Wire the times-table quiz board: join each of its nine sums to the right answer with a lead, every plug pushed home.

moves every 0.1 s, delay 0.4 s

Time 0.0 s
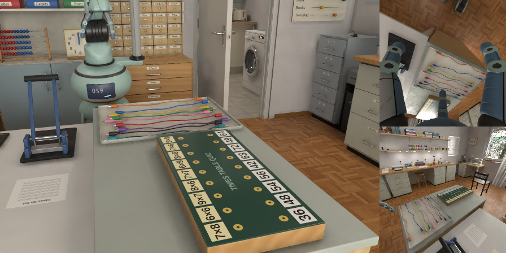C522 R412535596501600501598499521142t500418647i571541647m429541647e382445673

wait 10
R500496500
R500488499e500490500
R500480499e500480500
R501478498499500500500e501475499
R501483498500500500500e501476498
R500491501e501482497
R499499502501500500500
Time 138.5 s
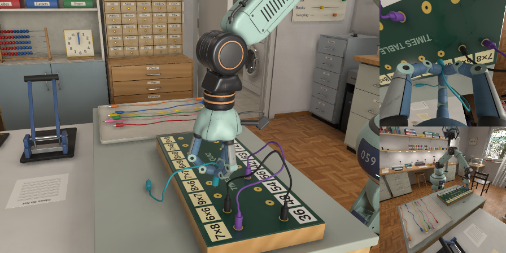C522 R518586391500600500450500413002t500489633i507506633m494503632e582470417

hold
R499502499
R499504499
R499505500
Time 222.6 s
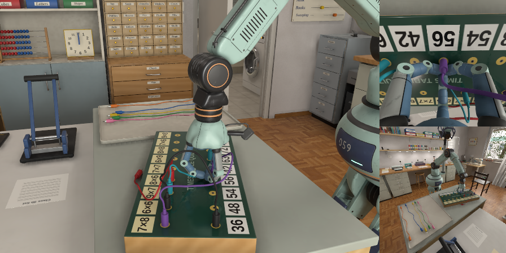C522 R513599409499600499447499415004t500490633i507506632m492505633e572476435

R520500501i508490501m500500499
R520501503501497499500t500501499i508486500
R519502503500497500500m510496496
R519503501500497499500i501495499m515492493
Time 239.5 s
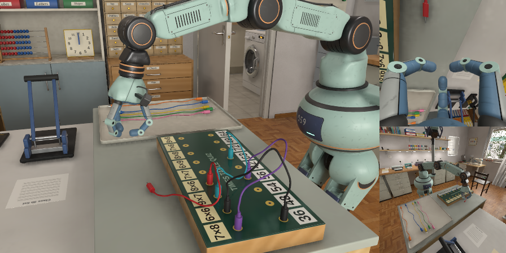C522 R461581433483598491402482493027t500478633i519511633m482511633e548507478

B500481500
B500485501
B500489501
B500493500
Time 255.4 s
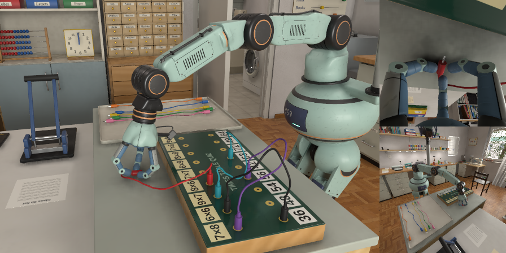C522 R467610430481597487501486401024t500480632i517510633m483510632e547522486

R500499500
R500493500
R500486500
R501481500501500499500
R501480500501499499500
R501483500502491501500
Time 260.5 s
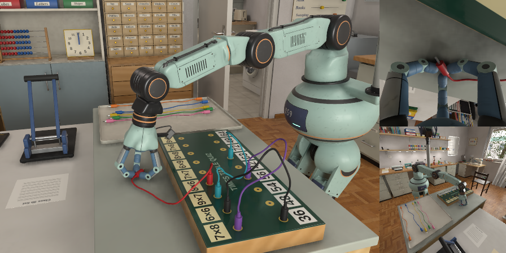C522 R468611430482598494514497401015t500483632i515508631m489506632e548535485

R499498500
R500493500
R500486500i497498499
R500478500i498499499m502500500
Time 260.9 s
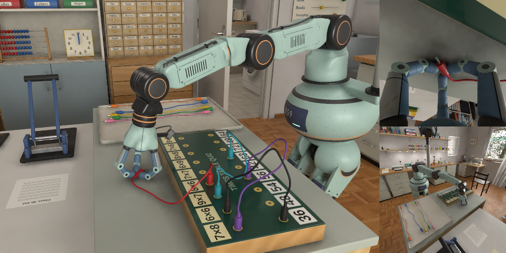C522 R468611430482598494514497401015t500483632i515509631m489506632e549536485

R500469501499503498500
R501457501498508497500
R505453502497519496500t500499500i497499498m502500499
R512456503495534494500
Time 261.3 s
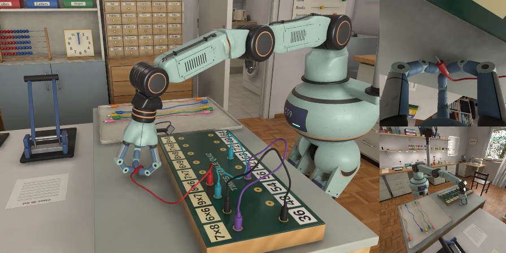C522 R468607430482598494514497401015t500484632i515508632m489506632e548530485

R518476504497539491500
R523502505501534489500t500501500
R519526504502523491500
R509538502501511496500m503500498
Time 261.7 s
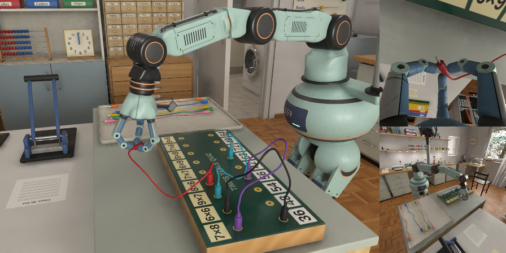C522 R469589431486599494492493401015t500483632i515509632m489506632e548518485

R502539501499502499500m502500499
R500534501498500501500m502501499
R500523500
R500509500
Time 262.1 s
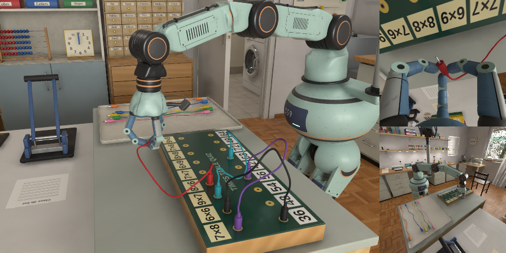C522 R478592433496600498450497413015t500483632i515508631m490506632e549513485

R500502500
hold
hold
R503500501501499499500t500501499i496498497m504499498
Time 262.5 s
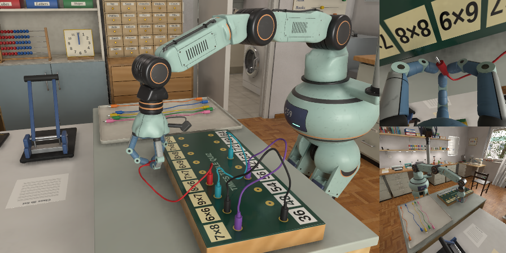C522 R478604433496600497449495414015t500483632i515509631m490506632e548519485

R506501501t500502499i495497497
R506501501500500500500
R505500501499500501500
R505498501i494497496m505499497
R505495501i493497496
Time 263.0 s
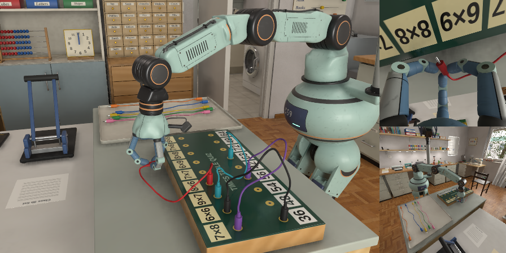C522 R478604433496600497450496414015t500483632i515508631m490506632e548519485

R505493501500501500500i492496495m506498496
R505492501
R505493501t500501499i494495495
R506494501i495494496m507497496
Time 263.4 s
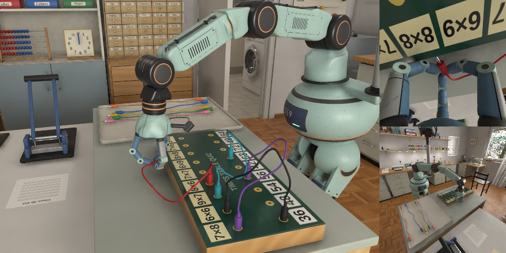C522 R480604434496600497450495413012t500486631i515509631m490506632e549513485

R507495501t500504497i495495497m506496495
R508495502
R509496502
R508497502t500501499m507497496
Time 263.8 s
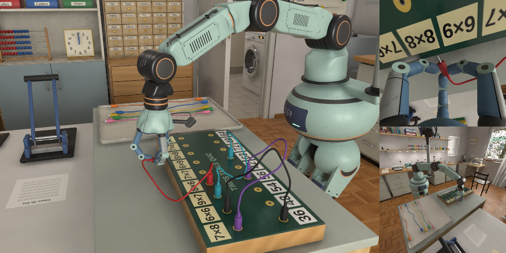C522 R481601434495600496450494414014t500484632i514510631m489507632e550509486

R504497501t500498501i496499498m504499498
Ri497500499m504500499
Ri496500498m504499498
Rt500501500m505499497
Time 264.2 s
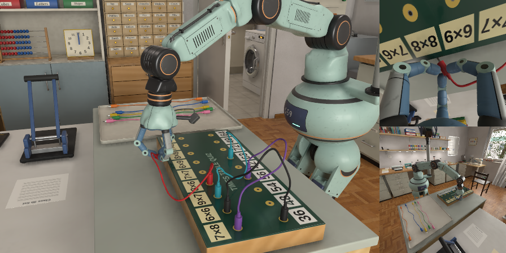C522 R483599434495600497450495414011t500487630i515507631m489505631e551504486

Ri495499497m506498497
Rt500502499i494499496m507498496
hold
Ri494499497
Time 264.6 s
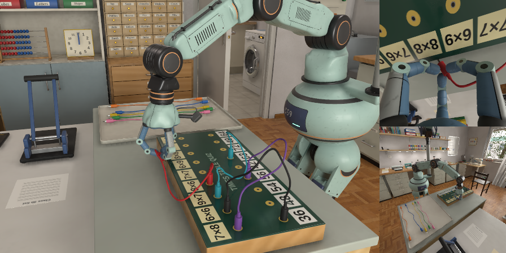C522 R484598435495600497450495414013t500486630i515507631m489505631e551502486

hold
hold
hold
hold
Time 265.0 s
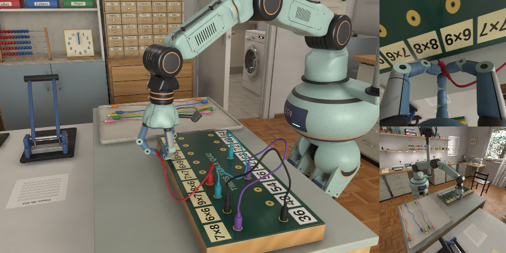C522 R484598435495600497450495414011t500487630i515506631m489504631e551502486

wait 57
R501500501
R502500501
R502499502
R503499502
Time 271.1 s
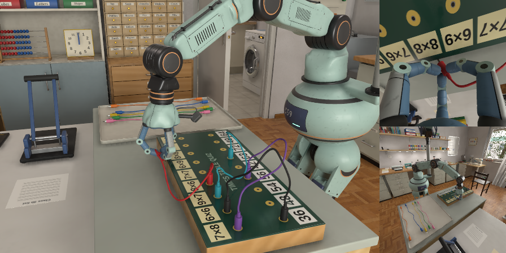C522 R484598435495600497450495414011t500487629i515506631m489504631e551502486

R503499502
R502499502
R502499502
R502499501
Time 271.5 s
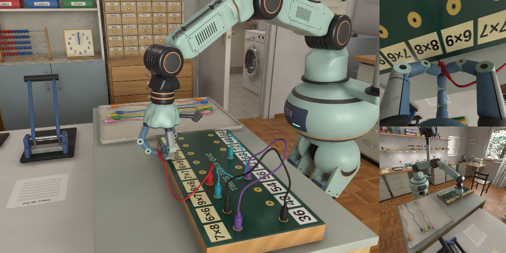C522 R485598435495600497450495414011t500487629i515506631m489504631e551501486

hold
hold
hold
hold
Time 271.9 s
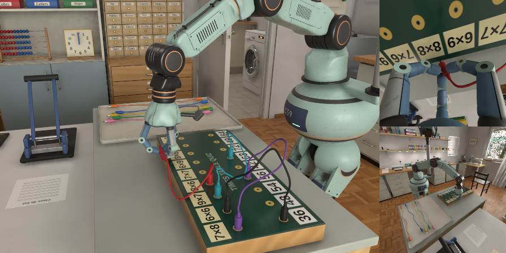C522 R486597436495600497450495414011t500487629i515506631m489504632e552499487

hold
hold
hold
hold
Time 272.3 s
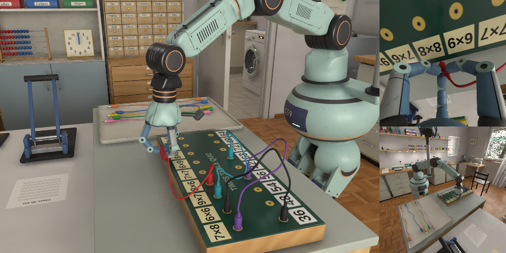C522 R486597436495600497450495414011t500487629i515506632m489504632e552499487

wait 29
R492500500
R483500499501500499500
R477501498500500501500
R475502498498500504500
R480507499497500504500
R487513499498500503500
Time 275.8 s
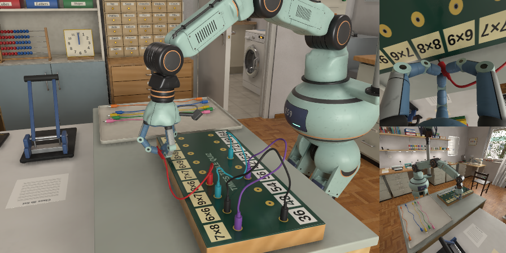C522 R484597436496600497450495414011t500487629i515506631m489504631e551500487

R493516499
R498515499500500500500
R499511497
R497506495
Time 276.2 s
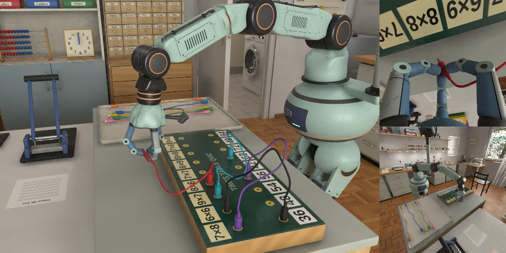C522 R474599435492600494450491414011t500487629i515506631m489504631e548512487

R496505494
R497506494
R498505496
R500504498e502523499
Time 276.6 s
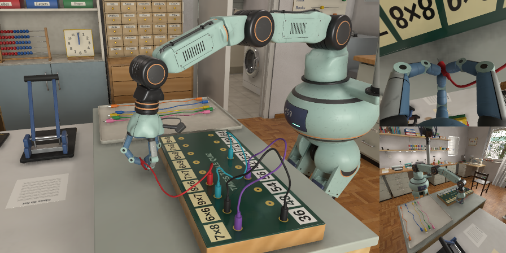C522 R473605434492600494450491414011t500487629i515506631m489504631e547520486

Rt500499502i496499498m505499497e501514500
Rt500499502i495498497m506499496
hold
Rt500500501i495497496m507499495
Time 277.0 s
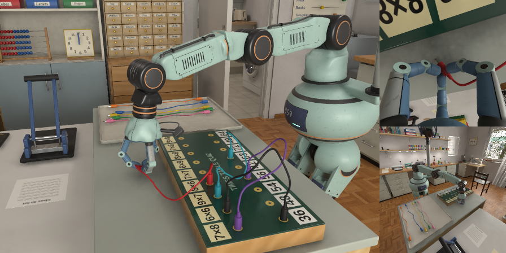C522 R472607432492599494450491414011t500487629i515507631m489504632e548532486

Rt500499501i497498498m504499497
Rt500500501i499499499m501500499
Rt500499500i501501500m499500500
Rt500497500i503502500m497502500
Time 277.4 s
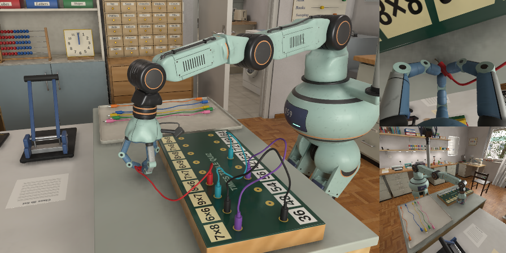C522 R472607432492599494450491414011t500487629i515507632m489504632e548536486

Rt500494500i504503500m495503500
Rt500496500m494504500
Rt500496502i501501501m495504501
Rt500497502i500501501m496504501
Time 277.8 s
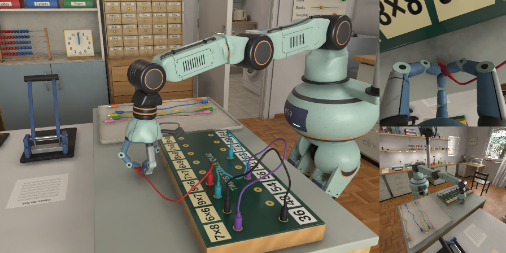C522 R472607432492600494450491414013t500487630i516508632m488504632e548536486

hold
Rt500498501m499502500
R499499500t500499501
R499494499e499479501
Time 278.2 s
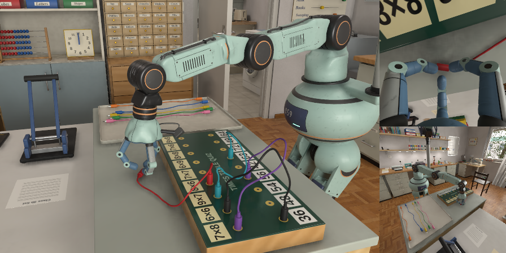C522 R472607432492599494450491414023t500481630i519510632m483508632e548536486

R500488500499500501500e498458500
R501482500e500456501
R503481502499500501500e500467502
R500477500e501473502
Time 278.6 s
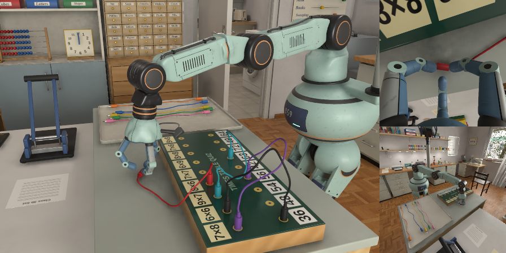C522 R472607432492599494450491414027t500479632i518511633m481510632e548536486

R500487500499500501500
R499492499
R500498500
hold
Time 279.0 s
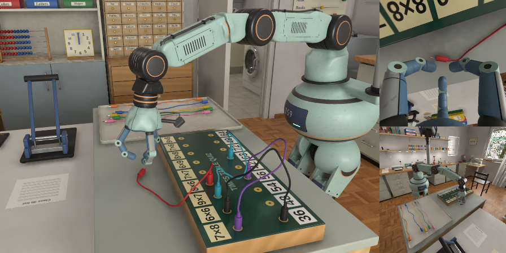C522 R472599432490599493450488414027t500479632i518511633m481511632e548519486

hold
hold
R500500501
R500500502 B500501500
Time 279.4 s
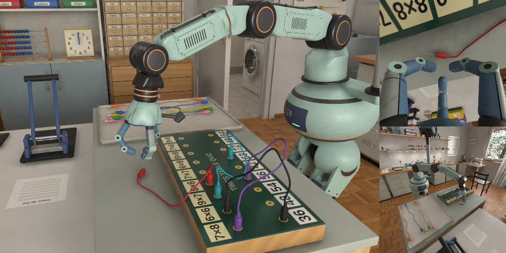C522 R472596432489599492450487414027t500479632i518511633m481511632e548514486

R499500503 B500503500
R499500503 B500504500
R499500504 B500505500
R498500506 B500506500
R498500507 B500507500
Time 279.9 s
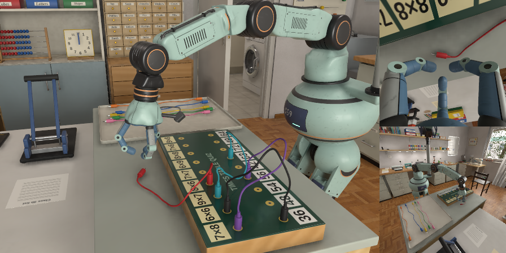C522 R472596432489599492450487414027t500479632i518511633m481511632e548513487

R498500508 B500508500
R498500509 B500509500
R497500510 B499510500
R497500510 B499511500
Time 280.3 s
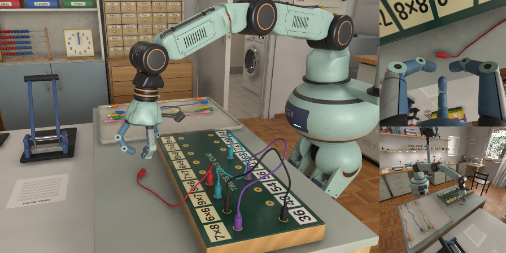C522 R472596432489599492450487414027t500479632i518511633m481511632e548511485

R497500511 B500511500
R497500512 B500512500
R496500513 B500513500
R496500514 B500514500
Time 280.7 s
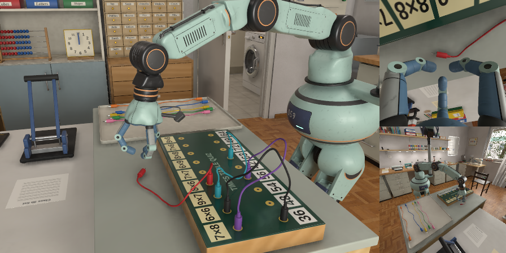C522 R472596432489599492450487414027t500479632i518511633m481511632e549509484

R496500514 B500515500
R496500514 B499515500
R496500515 B499515500
R496500516 B500516500
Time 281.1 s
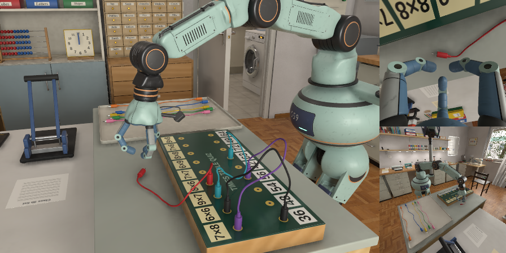C522 R472596433489599492450487414027t500479632i518511633m481511632e549506481

R495500516 B500516500
R495500516 B500516500
R495499516 B499517500
R496499517 B499517500
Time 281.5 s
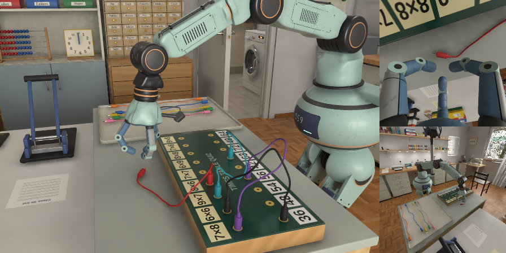C522 R472596433489599492450487414027t500479632i518511633m481511632e550503478

R496501516 B500517500
R495500517 B500517500
R495501516 B500517500
R496500516 B500517500
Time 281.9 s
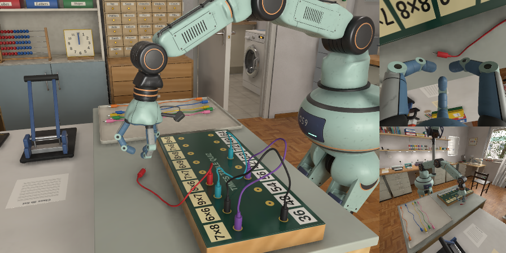C522 R472596433489599492450487414027t500479632i518511633m481511632e551501475

R496499516 B499517500
R495500516 B499516500
R495500516 B500516500
R496500515 B500515500
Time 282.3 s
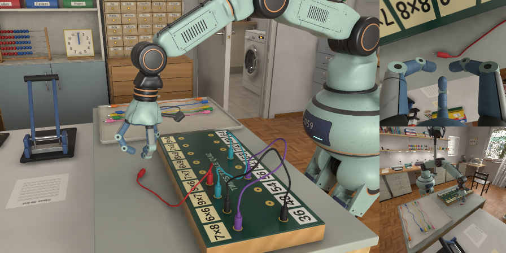C522 R472596433489599492450487414027t500479632i518511633m481511632e552499472

R496500515 B500515500
R496500514501501500500 B499514500
R496500513 B499514500
R497500513500500500500 B500513501
